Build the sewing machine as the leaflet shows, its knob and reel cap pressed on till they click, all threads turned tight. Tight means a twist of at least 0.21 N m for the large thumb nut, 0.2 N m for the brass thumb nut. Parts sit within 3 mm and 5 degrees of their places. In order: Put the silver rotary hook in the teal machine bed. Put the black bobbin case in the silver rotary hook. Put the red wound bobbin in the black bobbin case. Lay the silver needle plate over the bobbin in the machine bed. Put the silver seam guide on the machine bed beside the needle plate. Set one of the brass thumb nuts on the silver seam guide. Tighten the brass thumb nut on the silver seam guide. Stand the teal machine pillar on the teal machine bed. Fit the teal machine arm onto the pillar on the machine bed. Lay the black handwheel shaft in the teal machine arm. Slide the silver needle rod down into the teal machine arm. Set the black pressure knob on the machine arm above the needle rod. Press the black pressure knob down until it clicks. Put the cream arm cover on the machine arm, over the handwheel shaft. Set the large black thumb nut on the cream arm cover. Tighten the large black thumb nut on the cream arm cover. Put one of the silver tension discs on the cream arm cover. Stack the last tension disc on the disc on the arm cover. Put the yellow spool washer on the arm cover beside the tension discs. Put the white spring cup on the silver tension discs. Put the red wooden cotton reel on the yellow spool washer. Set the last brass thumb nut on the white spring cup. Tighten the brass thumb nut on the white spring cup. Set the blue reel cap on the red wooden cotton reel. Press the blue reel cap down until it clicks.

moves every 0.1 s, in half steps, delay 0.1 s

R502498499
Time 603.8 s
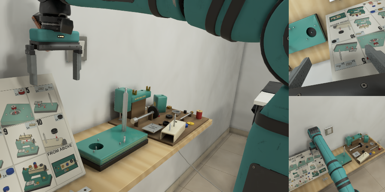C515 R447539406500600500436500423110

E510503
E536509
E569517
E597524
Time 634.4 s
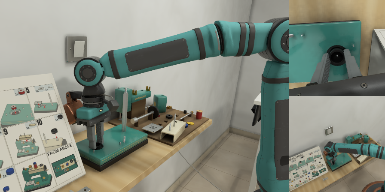C515 R471592423510599496460500409029

hold
hold
R502496499
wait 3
R504480500
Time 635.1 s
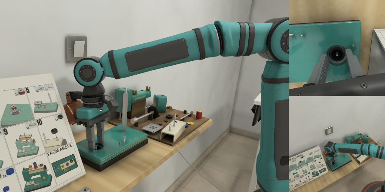C515 R471592423510599496460500409036

R510460498500498500500
R524428494500492500500
R540406487500484500496
R556386485500468500500
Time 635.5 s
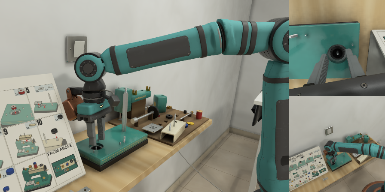C515 R472586423510599496462500408036

R569378485499456498500
R580384506499446496500
R588394532499440496500
R592418568499438496500
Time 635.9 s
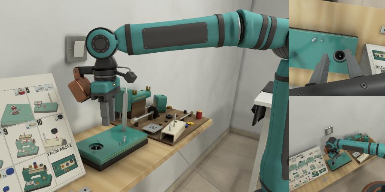C515 R482569421511599498481500402032

R590442595500436496500
R585466615500438496500
R581482625500438496500
R575492630502438498500
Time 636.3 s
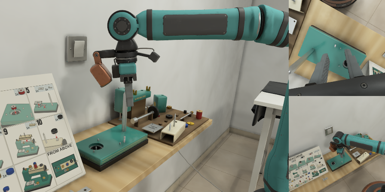C515 R497558437513599502521500402032

R575496633503436497500
R573498634503436497500
R572498635503436497500
R572498634504438498500
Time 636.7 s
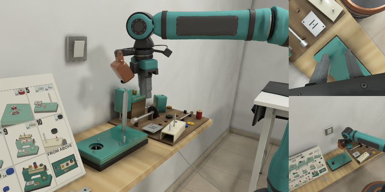C515 R509557458513599508554500416032

R572498634504438498500
R571500636504438498500
R569502635504436499500
R563514635504436499500
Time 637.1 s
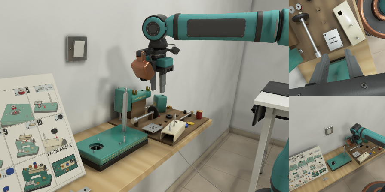C515 R520557480510599513580500440032

R554526635506436498500
R540546633506436499500
R524566627506438499500
R505588614506438498500
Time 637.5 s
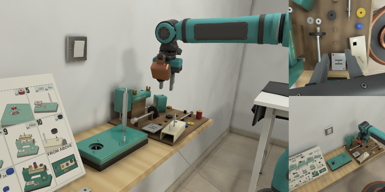C515 R528561499505598517595500468032

R490602601506442501500
R477610587504450499500
R471608572504462502500
R474592554502476500500
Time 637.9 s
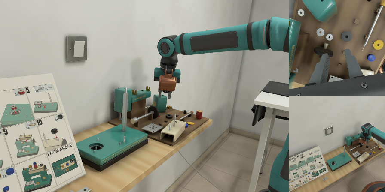C515 R528576516500598520600500500032

R480568539
R488540521
hold
hold
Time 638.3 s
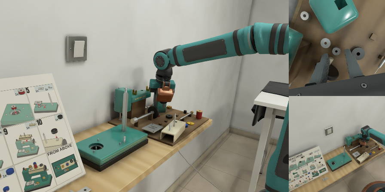C515 R524589524498598520599500511032

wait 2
R502498500
R502500500
R502508500
R500520498
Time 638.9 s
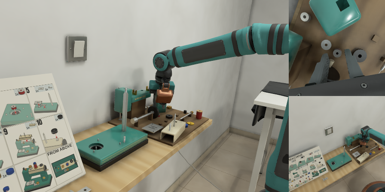C515 R524590525498598520599500511032

R500532498
R500540498
R500538498
R500530498
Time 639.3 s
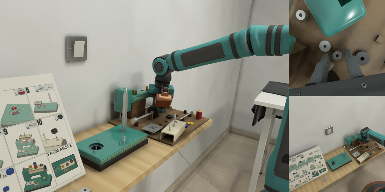C515 R523595524498598520599500511032

hold
hold
hold
R502500500500500500480
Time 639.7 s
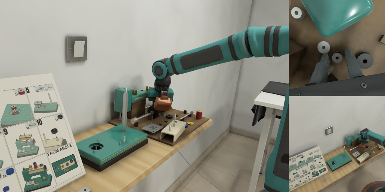C515 R523598524498598520599500511032

hold
hold
hold
hold
R502498498500500500492
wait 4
R500498498
hold
hold
R500482498
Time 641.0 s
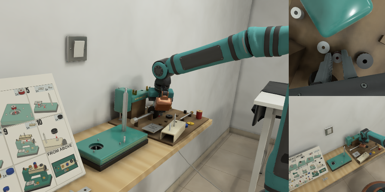C515 R523598524498598520599500511020

R502460496
R511428493502506500500
R517400488502516502500
R526378483500532500500
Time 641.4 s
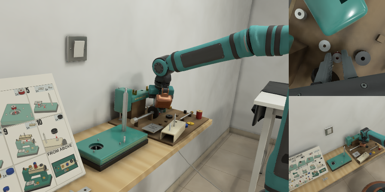C515 R524592524498598521600500509020

R530366478500548500500
R525362465500558500500
R516368447500564500500
R496388420500568500500
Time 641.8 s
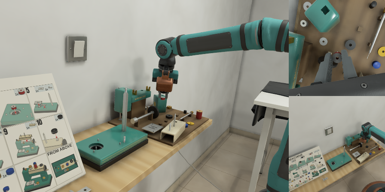C515 R528573521502598521599500488020

R478412396500568500500
R460442381499568498500
R446466371499568498500
R438484367497570499500
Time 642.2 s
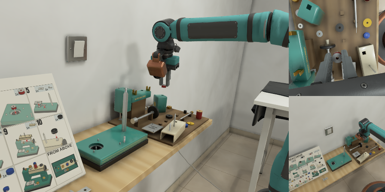C515 R524557504511598518585501447020

R434494366498570501500
R435498364498570501500
R434500364499568501500
R433500362497568500500
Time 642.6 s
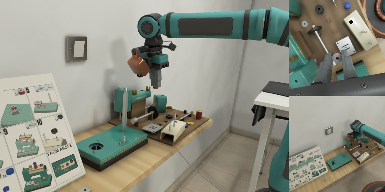C515 R514555482517598513558501419020

R430500364497568501500
R431500363497568501500
R432502365500570500500
R429508365500570500500
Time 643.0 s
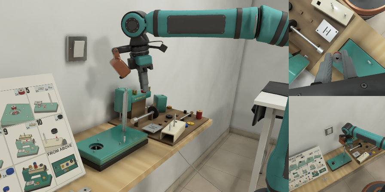C515 R504555463520598506528500404020

R427518368498570500500
R423534375498568502500
R421550385498568502500
R419572400498568500500
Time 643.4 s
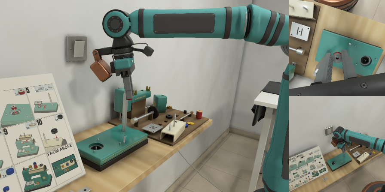C515 R490558440521598498485501401020

R422588416498566500500
R426602435498556501500
R435604451499542503500
R450590467499526503500
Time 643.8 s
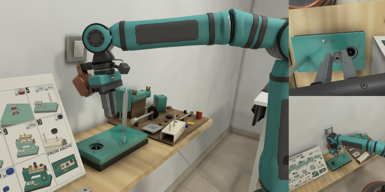C515 R477572426519598491452501412020

R465568479
R479540489
hold
hold
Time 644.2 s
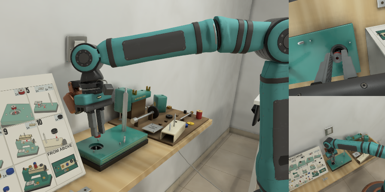C515 R471584423517598489445500417020

hold
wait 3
R504496502
hold
hold
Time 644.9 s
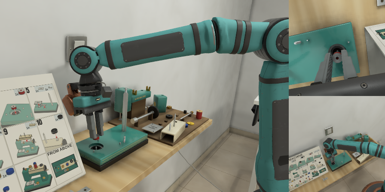C515 R471584423517598489445500417020

hold
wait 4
R503512501
R503526501
R501534502
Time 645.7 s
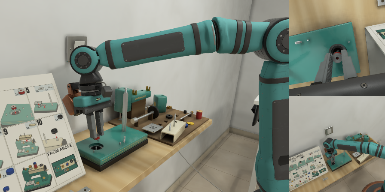C515 R471585423517598489445500417020

R501534502
R501528502
R503522501
R503512501
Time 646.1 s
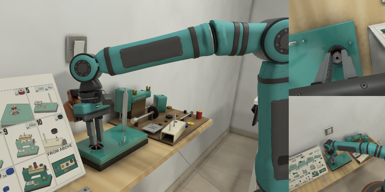C515 R471591423517598489445500417020

hold
R502500499
hold
hold
hold
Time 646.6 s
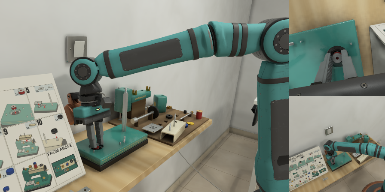C515 R471592423517598489445500417020

R503498501500500500510
R503498501500500500507
hold
R503496501
